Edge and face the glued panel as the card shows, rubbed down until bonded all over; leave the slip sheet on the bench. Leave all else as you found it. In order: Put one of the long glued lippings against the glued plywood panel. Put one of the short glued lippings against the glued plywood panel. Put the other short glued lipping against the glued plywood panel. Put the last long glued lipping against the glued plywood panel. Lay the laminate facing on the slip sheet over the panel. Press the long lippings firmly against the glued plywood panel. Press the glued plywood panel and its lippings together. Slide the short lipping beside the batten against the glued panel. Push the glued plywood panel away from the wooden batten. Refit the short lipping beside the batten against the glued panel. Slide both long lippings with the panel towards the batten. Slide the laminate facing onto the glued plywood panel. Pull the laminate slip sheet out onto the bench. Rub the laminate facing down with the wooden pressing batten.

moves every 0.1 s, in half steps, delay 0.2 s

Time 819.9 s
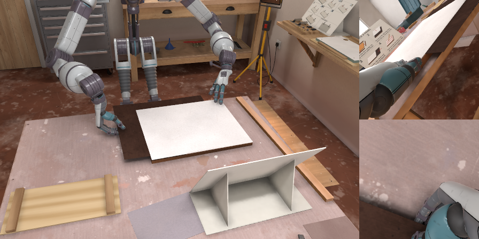C535 R433719544579560509440580493003t522551652i530577654m506573654e339676634 L565734638507597479525519595035t572372592i538323619m507310625e557667784

R486502496t502520491m500491496
Rm501491496
hold
Rt503520492m501491496
Li501505506
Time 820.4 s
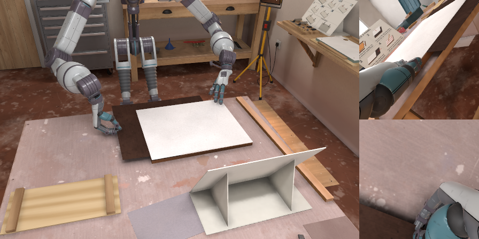C535 R431719544580560509440580493000t522555651i529572653m506572654e338676635 L565734638507597479525519595035t572372592i538323619m507310626e557667784

hold
R494502497
R491502496
R486500494 Lm501506506
R481500494
R480500492 Lm501507506
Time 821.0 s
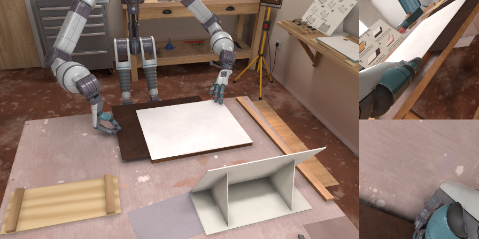C535 R429719543580560509441580493000t522556651i529573653m506573654e337676635 L565734638507597478525519595035t572372592i538323619m506310626e557667785

R480500492t503519492i500487496m500490495
R478500493 Li501505505
R478500493e485490497 Lm502508508
R483498493
R487498493
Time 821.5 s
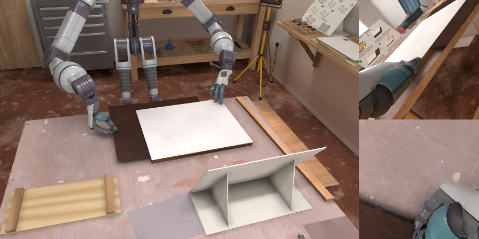C535 R425719542580560509441580493000t522555651i529572653m505573654e334675635 L565734638507597479526519595035t572372592i537323619m506311625e557667784

R492500498 Lm502508509
hold
hold
R499500498 Lm502507508
Li502504505m502506507
R495500496t502518492i500488495m501489495
